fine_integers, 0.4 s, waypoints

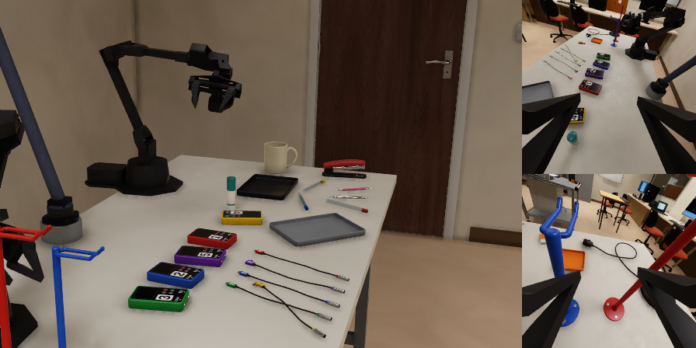R 250 -617 192, 83 -34 -44, -20 -92 33, 66. L 296 311 290, 0 -86 -51, -99 -6 12, 66. Camera 743 -1435 611, -16 95 -27, 98 17 2
24993,-61692,19248,23741,-115,13756,6600,29595,31116,29007,16702,-14628,8326,6600

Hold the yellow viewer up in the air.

24939,-61668,19457,23647,-70,13756,5210,29626,31124,28972,16600,-14821,8405,6600
